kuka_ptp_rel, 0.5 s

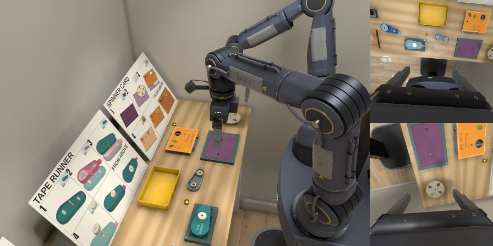R joints 21 13 9 109 -26 56 -82, 391 -335 167, 0 0 -100, 99 -11 0, 110. L joints -36 15 0 95 -16 83 40, 371 67 324, 0 0 -100, 0 -100 0, 110. Torso joints 512. Base. Camera 257 795 955, 23 -74 -63, -97 -25 -5

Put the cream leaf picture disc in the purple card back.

R: PTP_REL {A1 10.09, A2 10.17, A3 1.78, A4 -1.60, A5 -5.70, A6 -9.65, A7 -38.69}
